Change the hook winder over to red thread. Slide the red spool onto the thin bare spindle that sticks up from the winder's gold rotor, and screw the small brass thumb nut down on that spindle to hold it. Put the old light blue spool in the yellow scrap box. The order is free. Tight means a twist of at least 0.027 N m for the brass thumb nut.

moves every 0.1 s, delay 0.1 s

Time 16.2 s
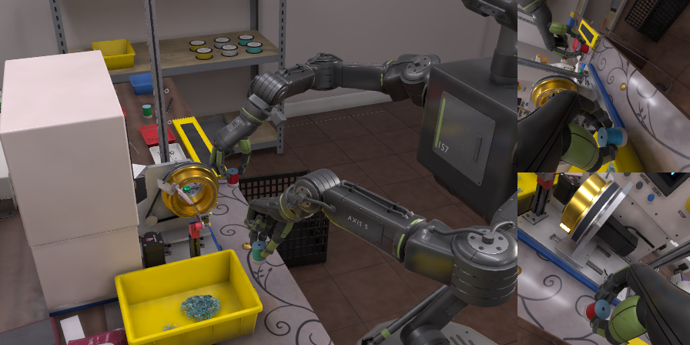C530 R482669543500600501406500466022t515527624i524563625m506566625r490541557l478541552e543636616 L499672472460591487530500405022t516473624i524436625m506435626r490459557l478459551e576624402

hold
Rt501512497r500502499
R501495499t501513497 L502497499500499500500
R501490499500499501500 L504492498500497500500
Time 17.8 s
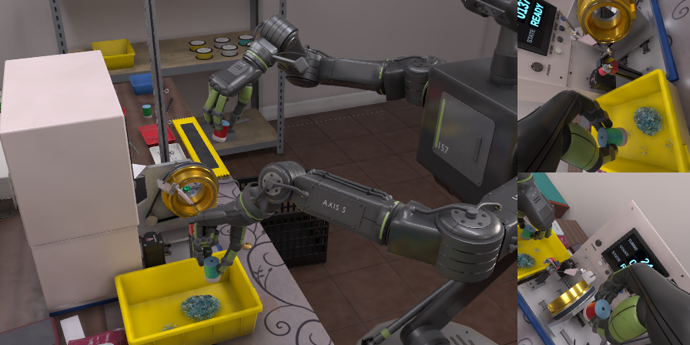C530 R478624519471595493430473434022t515528624i524563625m506566625r490543556l478542551e528626600 L474664448474591467579501439022t516473624i524436625m506435626r490458556l478458551e570619409

R474490470500491507500 L484537490499495501500
R479495477499493506500 L491533495
R486501485499496504500 L497525498t499487497r499499500
R492507493 L499518499
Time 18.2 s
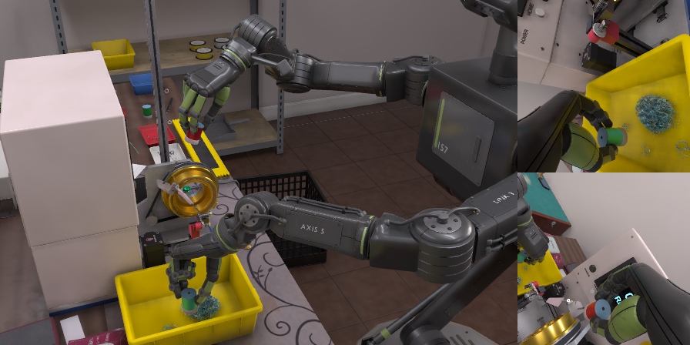C530 R467620506463592488442467426022t515528624i524563625m506566625r490543556l478542551e523625588 L466678443477590464585501447022t516473624i524436625m506435626r490458556l478458551e566627416

R496507498 L500515500
R499503499499500501500 L500514500
L501513499
R502499500 L501511500
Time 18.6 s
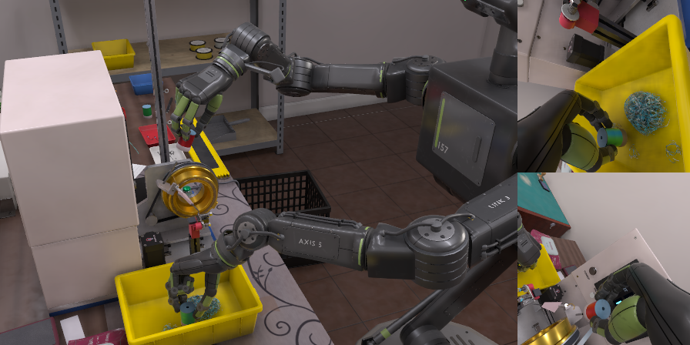C530 R464622504461591487444465425022t515528624i524563625m506566625r490543556l478542551e522627587 L465686443476590464585501447022t514473624i524436625m506435626r489457556l478458551e565631418

L501506500
Lt502486497i499505499
hold
L502499500
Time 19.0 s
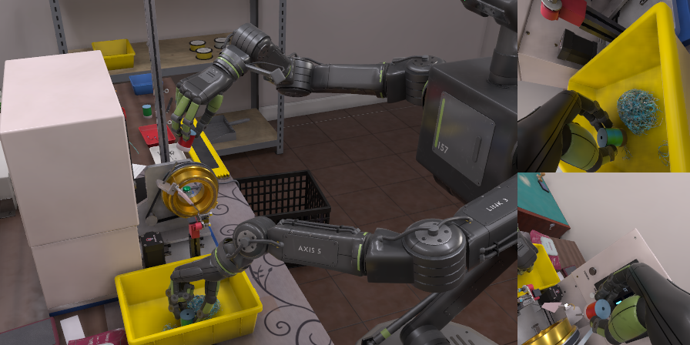C530 R464622504461591486444465425022t515528624i524563625m506566625r490543556l478542551e522627587 L465690443476590464585501447022t514473625i524436625m506435626r489457556l478458551e565633419

hold
R501501499 Lt500493498i500503499m500504498
R500504498 Lt499500500i500501500m500501500
R499507498500500501500 L501497499t500502500i500498500m500498500
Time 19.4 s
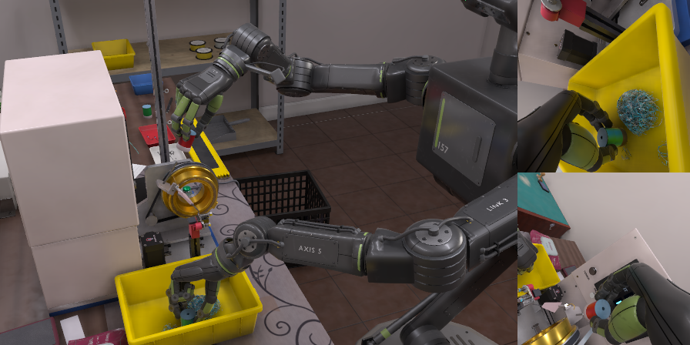C530 R464622504461591486444465425022t515528624i524563625m506566625r490543556l478542551e522627587 L465690443476590464585501447023t515473625i524436625m506435626r489457556l478458551e565633419

R498508497 L501491499t500504500i500495500m500496500e498492500
R498508497 L502483499501500500500t501509500i500489500m500489500r500501502l500501501
R498506498 L503474500t500507500m500491500r500500504l501503503
R499503498 L507468502502499499500t500504500m500495500r500500504l500501504
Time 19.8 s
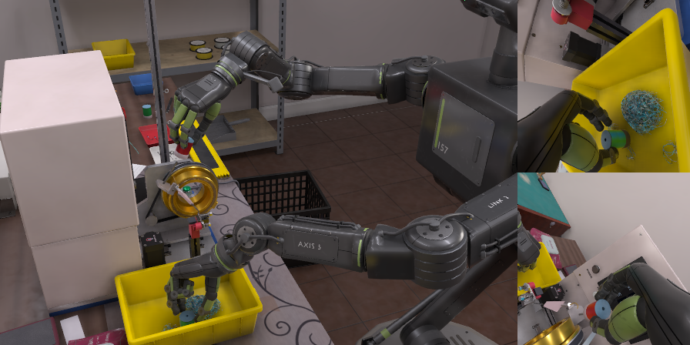C530 R462626503460591486444464425022t515528624i524563625m506566625r490543556l478542551e523629587 L465686443476590465585502447034t515479625i524430626m506429626r489457557l478458551e565630418

R500500499 L513464504504497498500r501503504l501501503
L523465505507495497500t500499500r501503504l500499504
L535470505509494496500r500501504
L544478505509493495500r500499503e520488473
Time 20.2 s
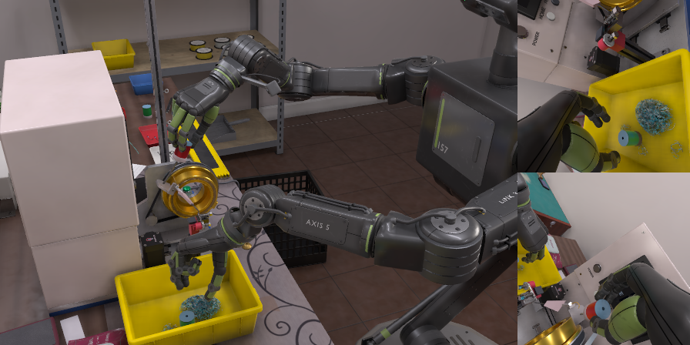C530 R461628503460591486444464425022t515528624i524563625m506566625r490543556l478542551e523630587 L471672445480593469587503450043t515482625i524424626m506424626r490460562l478460556e568624412

L549488505509493495500r500500502l500500501e522491473
L551494504510494495500
L553496503510494494500r500500501l501502502
L553495504509493494500
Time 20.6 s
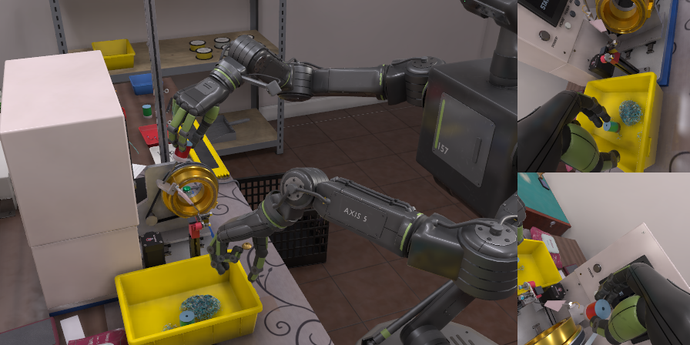C530 R462628503460591486444464425022t515528624i524563625m506566625r490543556l478542551e523630586 L491666448488598481591503460042t515482625i524424626m506424626r490460565l478460558e578620399

L552496504509493495500l501501501
L548497504509494495500
L543497504508495495500
L533498503506496496500e518497489
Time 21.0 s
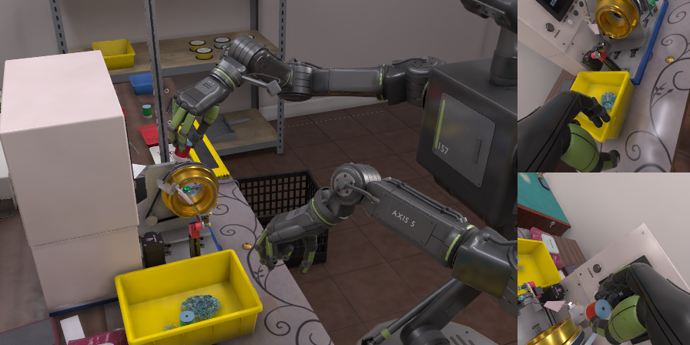C530 R462627503460591486444464425022t515528624i524563625m506566625r490543556l478542551e523630586 L513664450496600494595502469042t515481625i524424626m506424626r490460566l479461560e591621390

L522498502504498498500e513497493
L512499501502499498500
L505500500
hold
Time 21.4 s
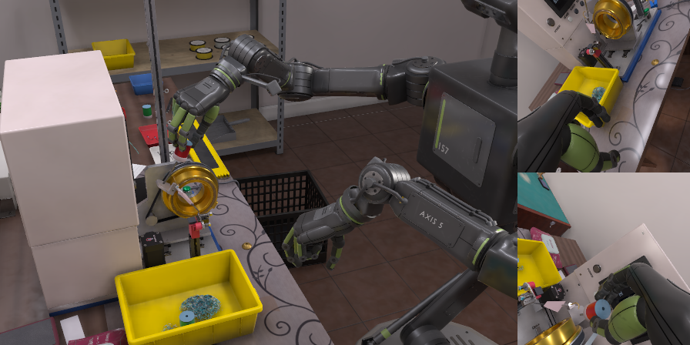C530 R462627503460591486444464425022t515528624i524563625m506566625r490543556l478542551e523630586 L524663451500600500596500473042t515481625i524424626m506424626r490460566l479461560e597621386

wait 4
R501499501
hold
hold
hold
R500499500
R500500500
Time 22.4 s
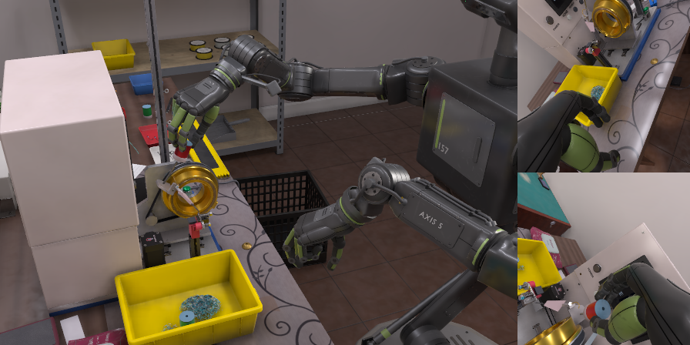C530 R462628503460591486444464425022t515528624i524563625m506566625r490543556l478542551e523630587 L524664451500600500596500473042t515481625i524424626m506424626r490460566l479461560e597621386

R500501499
R499501499
R499501499
R499502499
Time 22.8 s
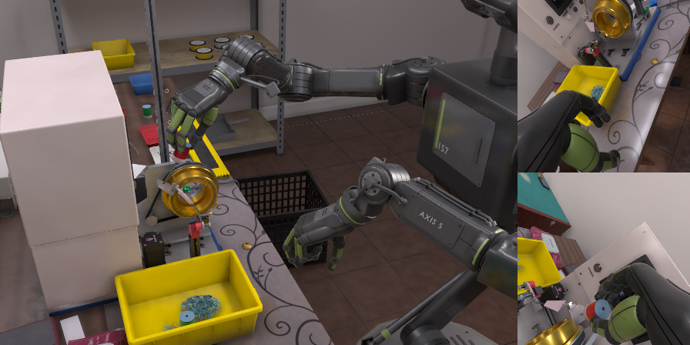C530 R461628503460591486444464425022t515528624i524563625m506566625r490543556l478542551e523631586 L524664451500600500596500473042t515481625i524424626m506424626r490460566l479461560e597621386

R499502500
R500501500500500501500
R501501500499500503500
R502502500499500504500
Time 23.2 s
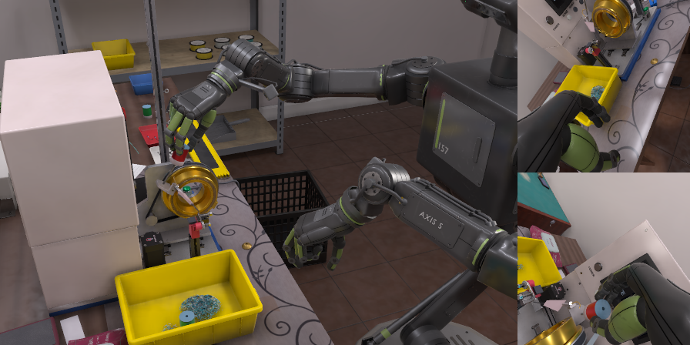C530 R460629502460591487444464425022t515528624i524563625m506566625r490543556l478542551e523631586 L524664451500600500596500473042t515481625i524424626m506424626r490460566l479461560e597621386

R502502501498500505500t500513497
R501502501497500506500
R501503501498500506500
R502503500498499506500
